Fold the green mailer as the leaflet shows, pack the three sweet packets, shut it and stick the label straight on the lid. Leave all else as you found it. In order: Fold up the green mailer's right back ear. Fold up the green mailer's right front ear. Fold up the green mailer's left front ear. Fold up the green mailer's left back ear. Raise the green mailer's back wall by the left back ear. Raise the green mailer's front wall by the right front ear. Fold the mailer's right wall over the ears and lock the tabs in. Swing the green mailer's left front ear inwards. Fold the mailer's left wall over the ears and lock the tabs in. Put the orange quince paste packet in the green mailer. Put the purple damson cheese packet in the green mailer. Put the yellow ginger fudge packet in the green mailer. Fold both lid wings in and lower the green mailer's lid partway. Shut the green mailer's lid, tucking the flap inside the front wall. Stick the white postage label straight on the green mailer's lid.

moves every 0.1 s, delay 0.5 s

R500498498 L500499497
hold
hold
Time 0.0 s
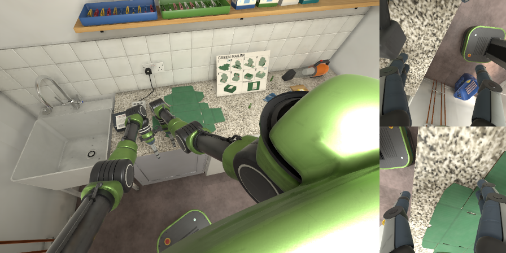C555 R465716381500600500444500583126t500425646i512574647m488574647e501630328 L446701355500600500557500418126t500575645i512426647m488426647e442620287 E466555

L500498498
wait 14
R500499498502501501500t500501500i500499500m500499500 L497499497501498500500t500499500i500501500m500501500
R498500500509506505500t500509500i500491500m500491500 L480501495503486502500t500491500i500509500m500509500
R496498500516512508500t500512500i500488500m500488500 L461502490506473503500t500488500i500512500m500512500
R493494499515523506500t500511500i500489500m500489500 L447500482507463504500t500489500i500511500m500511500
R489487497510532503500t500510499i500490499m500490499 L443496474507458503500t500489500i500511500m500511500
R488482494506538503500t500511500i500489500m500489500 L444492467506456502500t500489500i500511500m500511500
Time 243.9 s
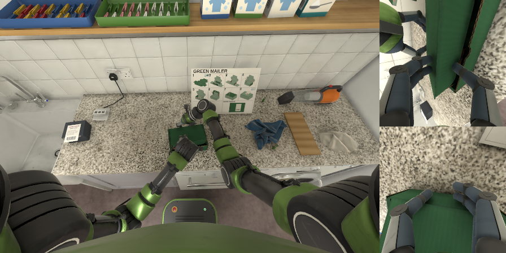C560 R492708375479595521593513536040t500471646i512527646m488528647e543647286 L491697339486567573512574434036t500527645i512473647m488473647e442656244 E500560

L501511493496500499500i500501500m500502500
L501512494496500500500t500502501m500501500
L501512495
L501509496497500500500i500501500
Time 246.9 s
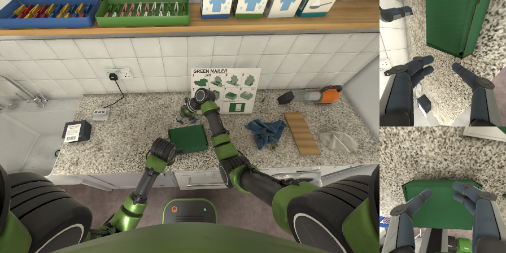C560 R496690370494599508597504524040t500471646i512527646m488528647e543646287 L467691331488573568514569429035t500527646i512475646m488474647e436654229 E500560

R498517460 L416500511506500502500
R497522470 L415500507506500502500
R498527483 L415501503506499502500
R500528493 L415501497506499502500
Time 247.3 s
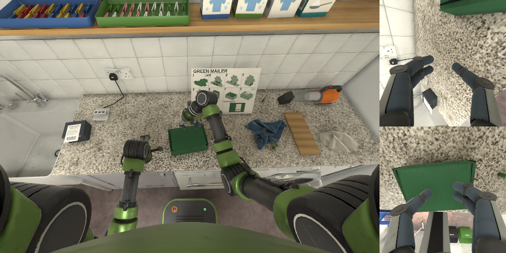C560 R501688358500600502598500519040t500471646i512527646m488528647e544650280 L441689336487567573513575435035t500527646i512475646m488474647e444653221 E500560

R501527498 L416501492506499502500
R501519499 L416501486507499502500
R501511499 L417501481507499503500
L418501476507499502500
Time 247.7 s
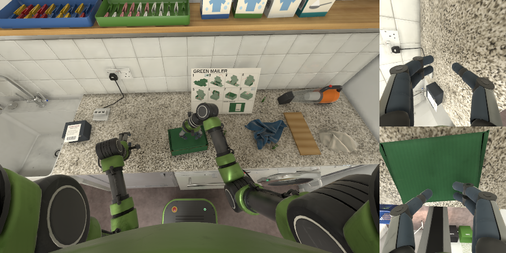C560 R501693346500600502598500519040t500471646i512527646m488528647e547653268 L414689340487562578512579439035t500527646i512475646m488474647e452654229 E500560

R501503499 L420501472507500502500
R501491499t500499500i500501501 L421501470507500502500
R502477500 L422501469507500502500
R513468509 L422501467507499502500
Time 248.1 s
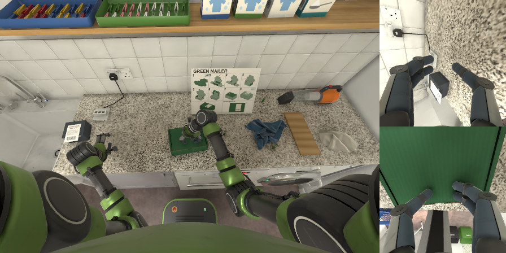C560 R501702344500600501598500519039t500471646i512527646m488528646e548654266 L387690339486556582511583445035t500527646i512475646m488474647e451656240 E500560

R527468518 L425500467507499502500
R539472526 L446500474
R544475530 L470499485
R546476532
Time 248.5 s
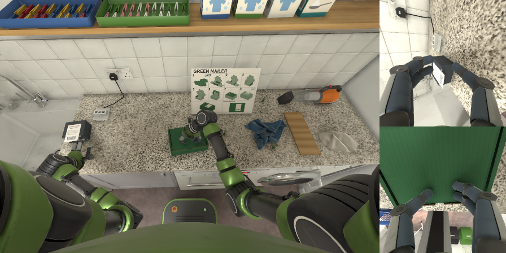C560 R501702344500600502598500519039t500471646i512528646m488528646e548654266 L360690331486548586509587452035t500527646i512475646m488474647e441656249 E500560

R546476532
R546476531
R544476530
R532482522
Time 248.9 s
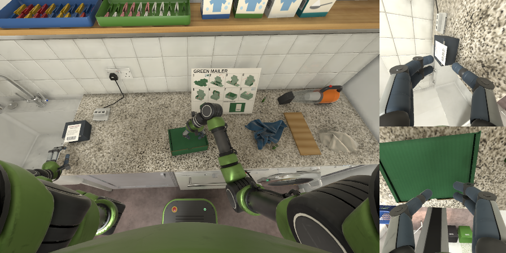C560 R508692349500600502598500519041t500470646i512528647m488528646e549653270 L336691321485541590508591460035t500527646i512475646m488474647e426654253 E500560

hold
hold
R503498500
hold
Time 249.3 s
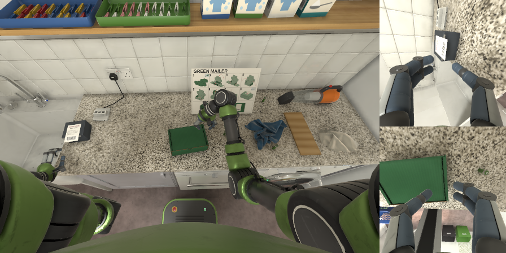C560 R522684359499600502598500519041t500470646i512528647m488528646e551650279 L333691320484541590507591460035t500527646i512475646m488474647e424654253 E500560

hold
hold
R501500499
R502500499 L502498499
